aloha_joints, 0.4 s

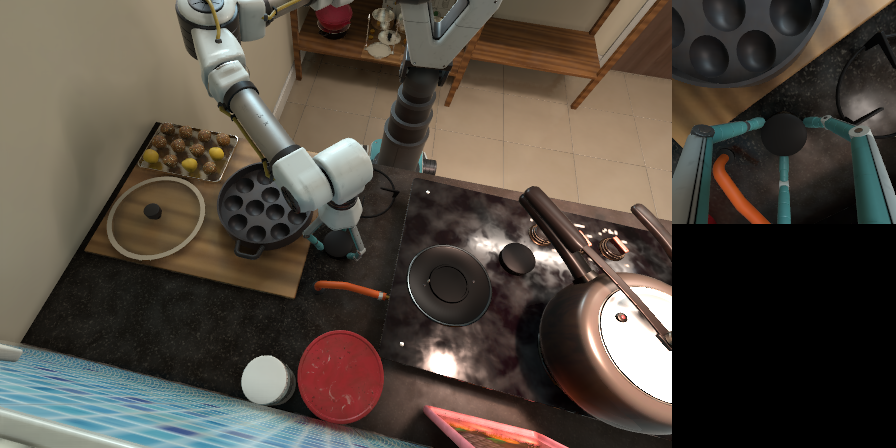R joints 101 44 -104 89 -86 80 114, 578 -182 19, 0 0 -100, -34 94 0, 66, tips 0 -39 200, 34 20 200, -34 20 200. Torso joints 280. Base. Camera 909 -160 759, -46 -4 -89, -13 99 2
[1.770, 0.769, -1.816, 1.554, -1.497, 1.399, 1.993, 0.38, 0.000, -0.039, 0.200, 0.034, 0.020, 0.200, -0.034, 0.020, 0.200, 0.280, 0.000, 0.000, 0.000]

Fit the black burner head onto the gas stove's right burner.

[1.808, 0.774, -1.797, 1.561, -1.472, 1.444, 1.994, 0.27, 0.000, -0.020, 0.196, 0.012, 0.006, 0.194, -0.012, 0.006, 0.194, 0.280, 0.000, 0.000, 0.000]
